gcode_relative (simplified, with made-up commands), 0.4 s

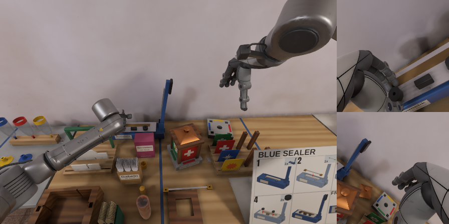R 509 -238 410, 0 0 -100, 100 0 0, 104, tips 9 -10 133, 25 112 135, 7 113 135, -11 113 131. L 728 175 83, 0 1 -100, -100 -1 0, 28, tips 15 -29 134, 25 -74 134, 7 -72 135, -11 -44 62. Base. Head -6 40. Camera 140 -9 669, 76 -7 -65, -10 -100 0

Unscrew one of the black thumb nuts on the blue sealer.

T1 G91 G1 X0.0 Y0.7 Z0.1
T2 G91 G1 X0.3 Y1.6 Z-0.3 A-0.2 B0.3 C-45.0 S29.8
T2 M100 (thumb) -0.3 1.2 1.4
T2 M100 (index) 0.0 0.3 1.0
T2 M100 (middle) 0.0 -1.5 -0.5
T2 M100 (ring) 0.0 0.4 8.2
